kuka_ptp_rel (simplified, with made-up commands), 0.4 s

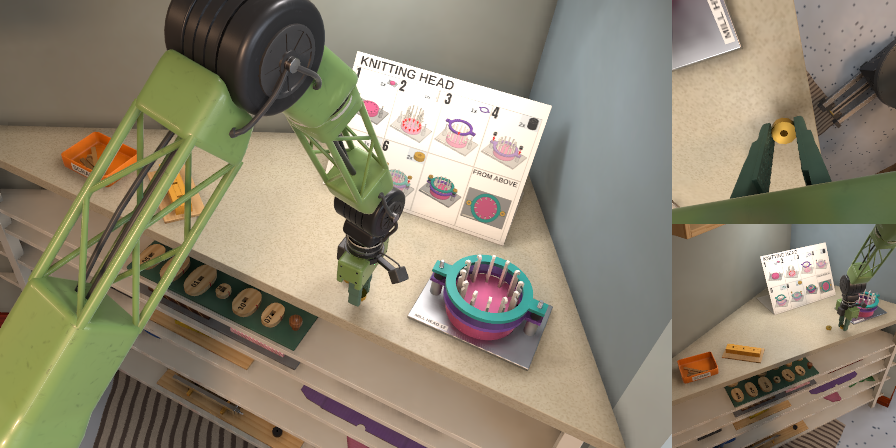R joints 0 42 110 0 27 -102, 812 -2 27, 0 0 -100, -98 -21 0, 26. Torso joints 618. Camera 142 -465 1004, 56 44 -70, 66 -75 5

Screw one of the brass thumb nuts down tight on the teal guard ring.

PTP_REL {A1 1.50, A2 -3.35, A3 -6.03, A4 0.12, A5 9.52, A6 -14.88}
GRIP(14.5)
